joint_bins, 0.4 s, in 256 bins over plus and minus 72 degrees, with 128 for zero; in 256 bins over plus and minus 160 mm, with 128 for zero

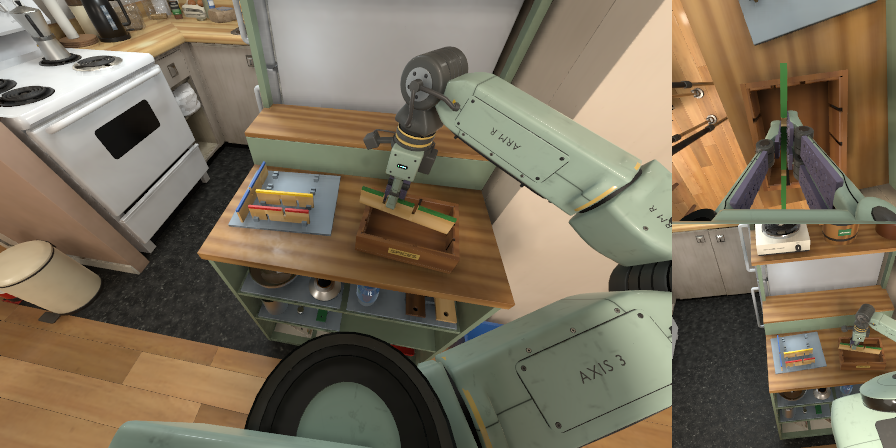R joints 73 103 -71 116 -69 98 -24, 631 -76 135, 3 5 -100, 95 -32 1, 5. Torso joints 618. Camera 233 8 513, 64 7 -77, 11 -99 0

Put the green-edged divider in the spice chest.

133 127 128 131 127 128 117 0 128
